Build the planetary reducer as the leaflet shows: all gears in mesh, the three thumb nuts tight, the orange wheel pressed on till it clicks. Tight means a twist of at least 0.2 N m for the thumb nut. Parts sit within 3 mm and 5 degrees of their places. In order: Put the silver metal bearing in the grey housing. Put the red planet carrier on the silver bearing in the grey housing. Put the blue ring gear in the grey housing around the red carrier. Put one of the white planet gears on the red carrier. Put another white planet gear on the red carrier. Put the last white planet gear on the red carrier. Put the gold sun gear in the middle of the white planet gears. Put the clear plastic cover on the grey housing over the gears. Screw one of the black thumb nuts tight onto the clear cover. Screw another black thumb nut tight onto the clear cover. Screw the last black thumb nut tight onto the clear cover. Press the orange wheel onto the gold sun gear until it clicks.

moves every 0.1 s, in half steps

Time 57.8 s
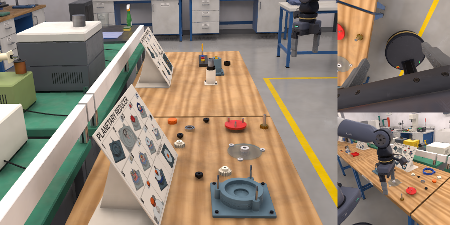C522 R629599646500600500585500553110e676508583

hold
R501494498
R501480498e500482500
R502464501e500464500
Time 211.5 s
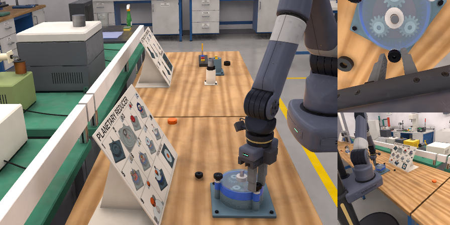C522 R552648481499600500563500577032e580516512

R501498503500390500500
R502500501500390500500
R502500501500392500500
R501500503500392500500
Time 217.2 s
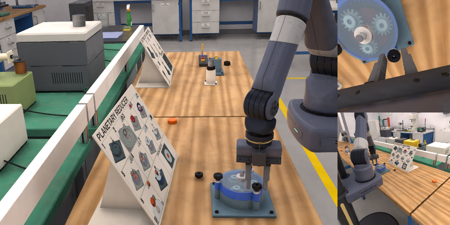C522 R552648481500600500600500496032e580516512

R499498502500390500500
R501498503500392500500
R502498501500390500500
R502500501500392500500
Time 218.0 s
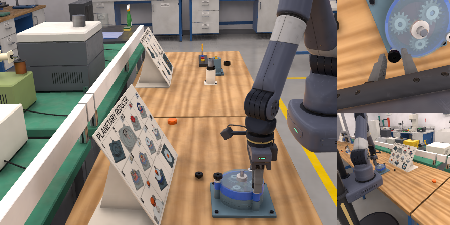C522 R553648481499600500495500600032e580516512

R501500503500392500500
R501498503500390500500
R500498500500390500500
R500498500500390500500
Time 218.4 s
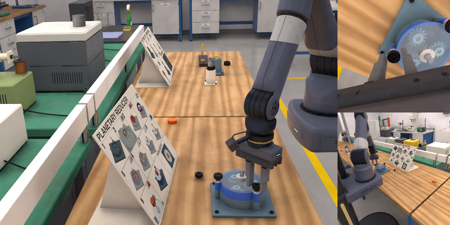C522 R552648481499600500430499571032e580516512

R501498503500392500500
R501498503500392500500
R501500503500392500500
R502500501500392500500
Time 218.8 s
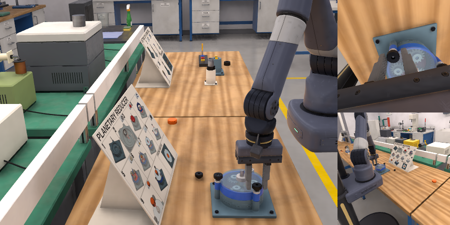C522 R552648481500600500401500487032e580516512

R502498501500390500500
R502498501500390500500
R501498503500390500500
R501500503500392500500
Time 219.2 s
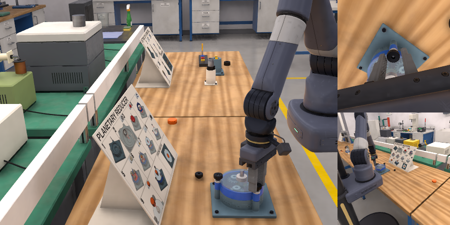C522 R552648481500600500444500417032e580516512

R499500502500392500500
R500498500500392500500
R502498501500390500500
R501498503499390502500
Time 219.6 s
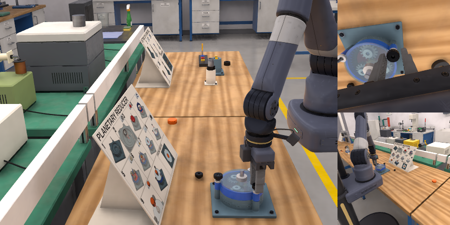C522 R552648481500600500523500403032e580516512

R501498503500408500482
R501498503500484500500
R502500501500564500500
R502500501500602500500
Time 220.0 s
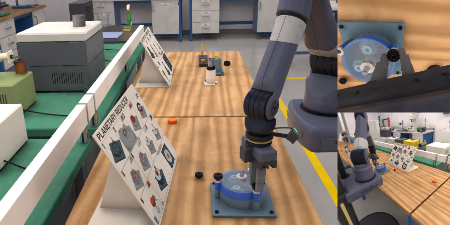C522 R552648481500600500527500404025e580516512

R502500501500610500500
R502500501500610500500
R502500501499610502500
R500500500499610502500
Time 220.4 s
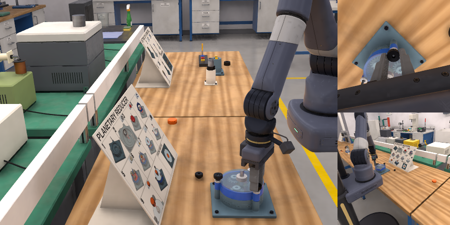C522 R552648482500600500439500421025e580516512

R501500498500610500500
R501500498500610500500
R501500498499608502500
R499500497499610502500
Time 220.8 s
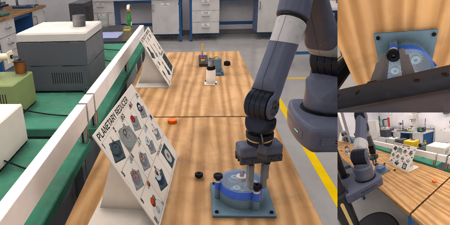C522 R553648482500600501400500492025e580516512

R499500497497610501500
R499500497497610501500
R497500498499610502500
R497500498499610502500
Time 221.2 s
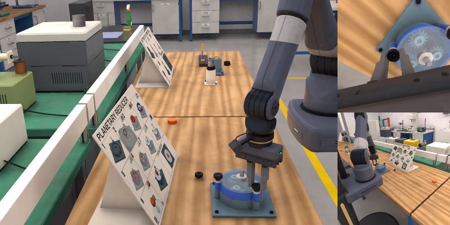C522 R553648482500600501420500560025e580516512

R497500498499610502500
R497500498499610502500
R496500500499610502500
R496500500501610503500
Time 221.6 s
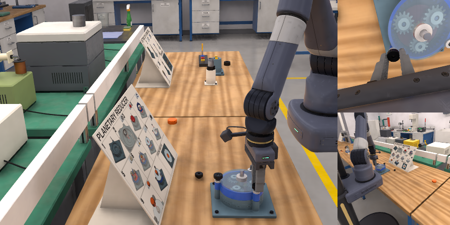C522 R553648481501600500491500600025e580516512

R496500500501610503500
R496500500501608503500
R496500502499610502500
R496500502499610502500
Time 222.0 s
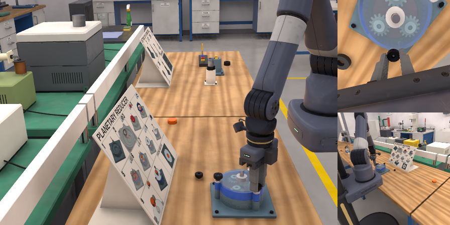C522 R553648481500600500575500567025e580516512

R496500502502610501500
R496500502502610501500
R498500503500610500500
R498500503499612502500
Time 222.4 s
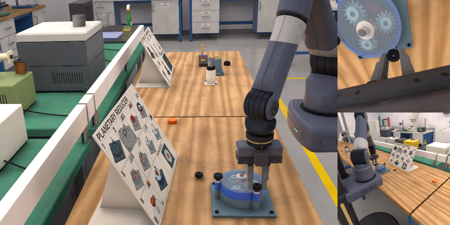C522 R553648481500600500599500490025e580516512

R498500503502602501500
R498500503502564501500
hold
hold
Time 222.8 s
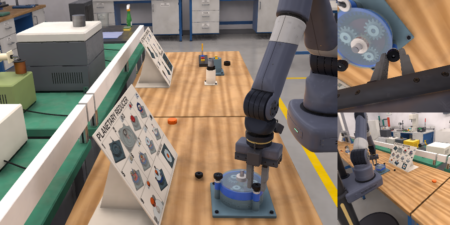C522 R553648481500600500588500453025e580516512

hold
R501500503500454500515
R501500503500408500507
R501500503499392502500
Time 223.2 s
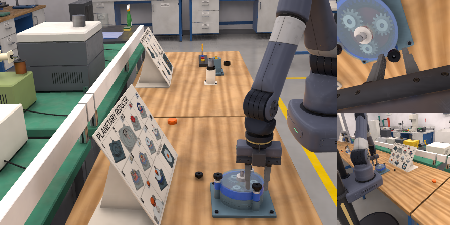C522 R552649481500600500600500496032e580517512

R499498502499392502500
R499498502500392500500
R501498503500392500500
R502498501500392500500
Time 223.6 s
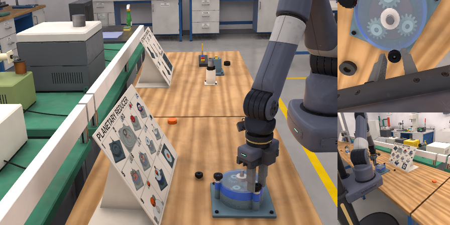C522 R552648481500600500571500571032e580516512

R502498501500392500500
R502500501500392500500
R501500503500392500500
R501498503500392500500
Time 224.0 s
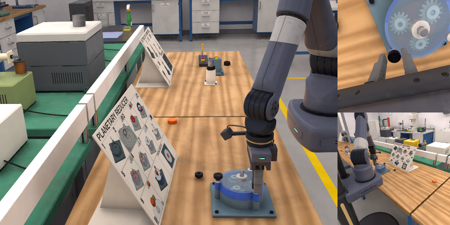C522 R552649481500600500495500600032e580516512

R501498503500392500500
R502498501500392500500
R500500500500392500500
R499500502500392500500
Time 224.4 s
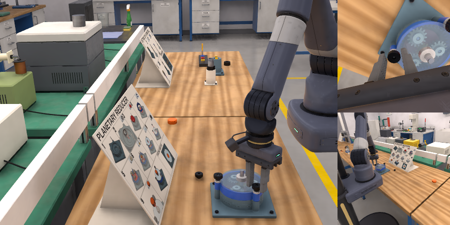C522 R552648481500600500430500572032e580516512

R501498503500392500500
R502498501500392500500
R502498501500392500500
R501500503500392500500
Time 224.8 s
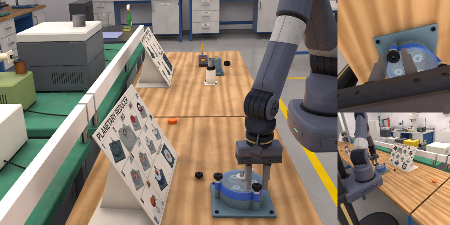C522 R552648481500600500401500487032e580516512

R501498503500392500500
R501498503500392500500
R502498501500392500500
R502500501500392500500
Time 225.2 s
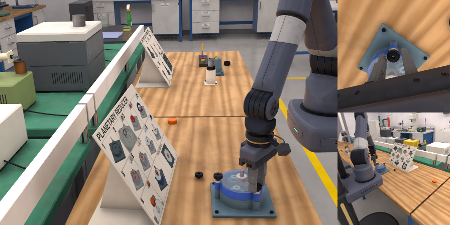C522 R553648481500600500443500418032e580516512

R500500500500390500500
R499498502500390500500
R501498503500392500500
R501498503500392500500
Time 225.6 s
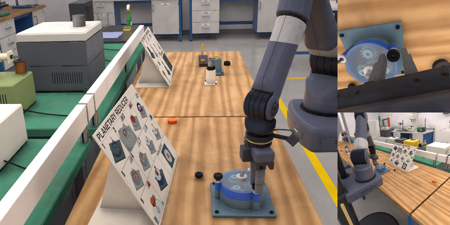C522 R552648481500600501522501403032e580516512

R502500501500406500482
R502500501498484499500
R501498503497566501500
R501498503499602502500
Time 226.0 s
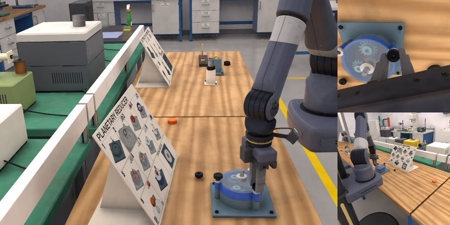C522 R552649481499600500516500401025e580516512

R502498501500610500500
R502498501500610500500
R500498500500610500500
R500498500500608500500
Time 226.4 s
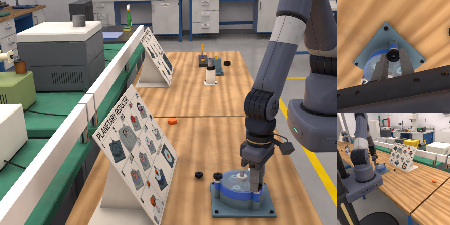C522 R552649481499600500438500422025e580516512

R500498500500608500500
R501498498500608500500
R501498498500608500500
R499498497498610499500
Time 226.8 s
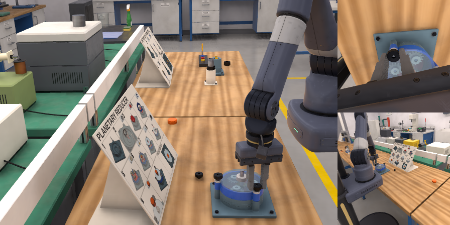C522 R553649482500600501400500493025e580516512

R498498499497610501500
R498498499499608502500
R498498499499610502500
R497498498499608502500
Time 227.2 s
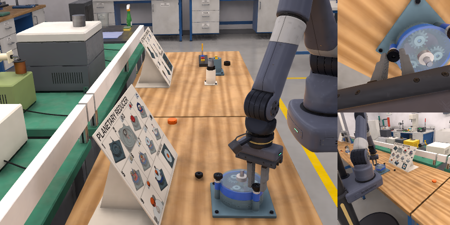C522 R553649482500600501428500569025e580516512

R497498498499608502500
R497498498499608502500
R496498500499610502500
R496498500499610502500
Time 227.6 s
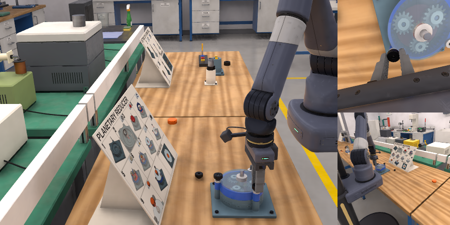C522 R553649481501600500503500600025e580517512

R496498500501608503500
R497498501501608503500
R497498501501610503500
R496498502499610502500
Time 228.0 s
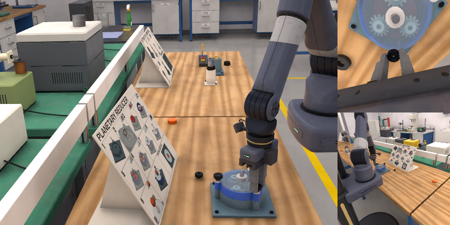C522 R553649481500600500568500573025e580516512

R496498502500610500500
R496498502500610500500
R498498503502610501500
R498498503502610501500
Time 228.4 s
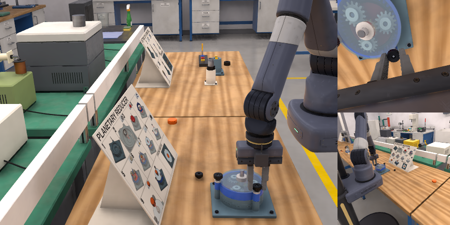C522 R553649481500600500599500488025e580517512

R499498502500602500500
R499498502499562502500
hold
R499498502500504500500
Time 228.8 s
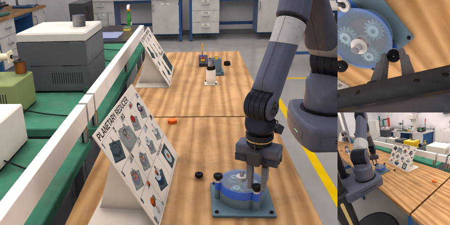C522 R553649481500600500588500452025e580517512

hold
hold
R499498502500454500514
R499498502500406500507
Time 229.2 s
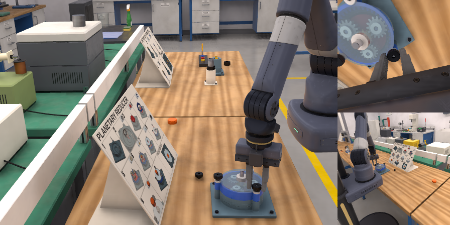C522 R552649481500600500596500474031e580517512

R501498503500392500500
R501500503500390500500
R501500503500392500500
R502498501500390500500
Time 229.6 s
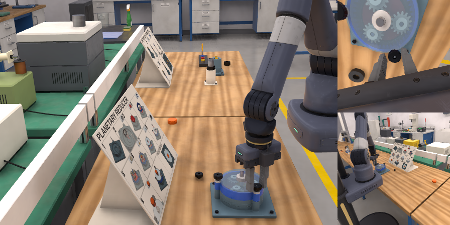C522 R552649481500600500584500554032e580517512

R502498501500392500500
R501498503500390500500
R501500503500390500500
R502498501500392500500
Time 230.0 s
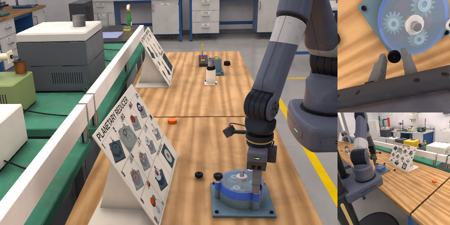C522 R552649481499600500516500599032e580517512

R502498501500392500500
R501498503500390500500
R501500503500390500500
R501500503500392500500
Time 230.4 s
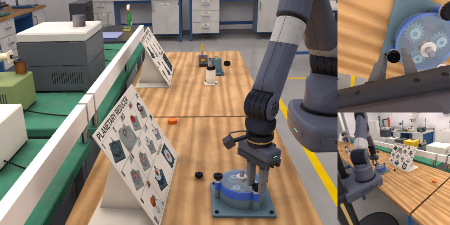C522 R552649481499600500438500579032e580516512

R502500501500390500500
R502498501500390500500
R501498503500392500500
R501498503500390500500
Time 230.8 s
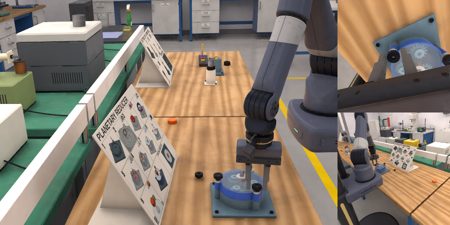C522 R552649481500600500400500507032e580516512

R499498502500390500500
R500498500500392500500
R502500501500392500500
R502500501500390500500
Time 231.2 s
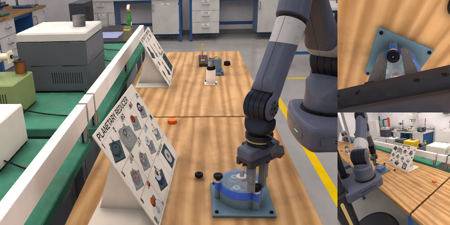C522 R553649481500600500427500431032e580517512

R501498503500390500500
R501498503499390502500
R501498503499390502500
R502498501500392500500
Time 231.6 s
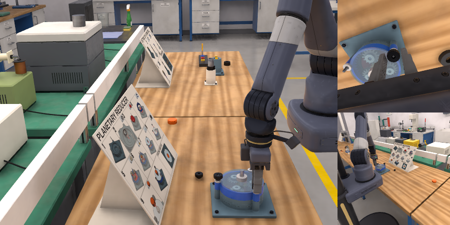C522 R552649481500600500502500400032e580516512

R500498500500392500500
R499500502500406500483
R501500503500482500500
R502498501500560500500
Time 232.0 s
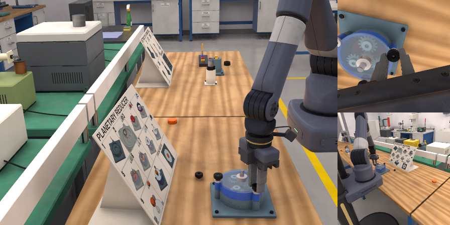C522 R552649481500600500537500407025e580517512

R502498501500598500500
R502498501500604500500
R502498501500604500500
R502498501500602500500
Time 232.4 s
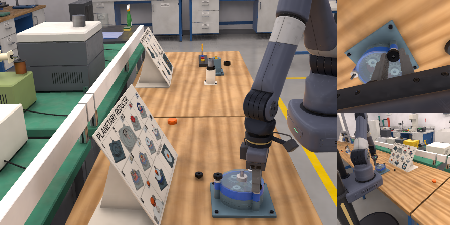C522 R552649481500600500462500408024e580517512

R500498500500604500500
R500498500500604500500
R501498498500604500500
R501498498500606500500
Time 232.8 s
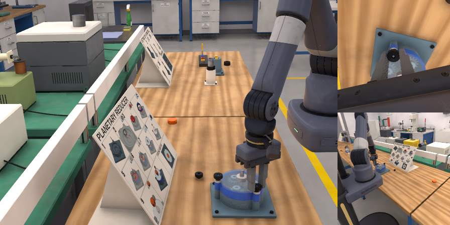C522 R553649482500600500408500462025e580517512

R499498497500606500500
R499498497499604502500
R499498497499604502500
R499498497499604502500
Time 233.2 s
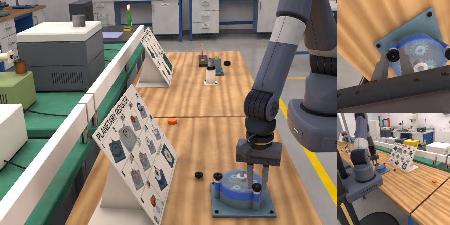C522 R553649482500600500408500538024e580517512

R497498498499606502500
R497498498499604502500
R497498498499606502500
R497498498499606502500
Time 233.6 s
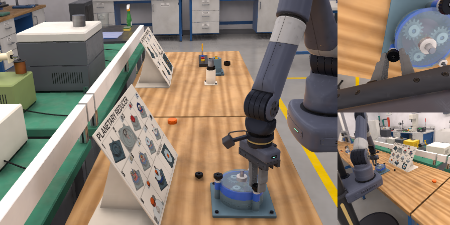C522 R553649481500600500461500592025e580517512

R496498500501606503500
R497498501499604502500
R502498501500584500500
R502498501500558500500
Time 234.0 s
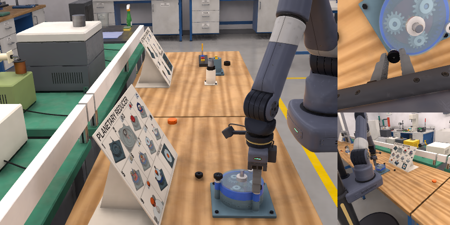C522 R552649481500600501527499596025e580517512

R500498500500540500500
R500498500499524502500
hold
hold
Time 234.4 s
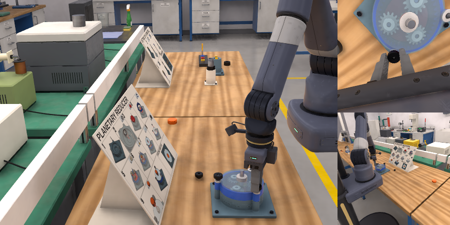C522 R552649481499600501540500592025e580517512

R500498500498502499515
R500498500498502499509
hold
hold
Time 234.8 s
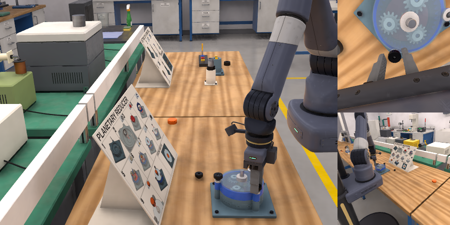C522 R552649481500600500541500591034e580517512

R502494501500500500508
R502472501
R499448506498494499500
R480446533498468499500
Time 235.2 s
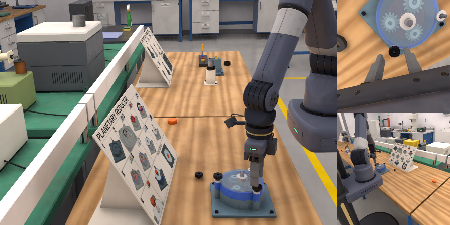C522 R552641482500600499536501593042e582513515

R458456559500442500500
R443476576500432500500
R438492584500430500500
R435500585500430500500
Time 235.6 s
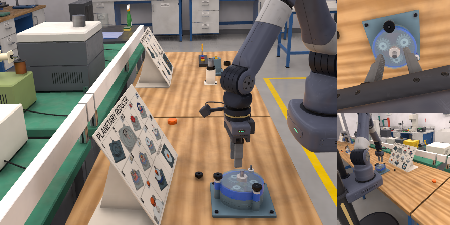C522 R539637499501600499486501599042e578509526

R435500585500428500500
R436502588500428500500
R436506588501430503500
R439522582501430503500
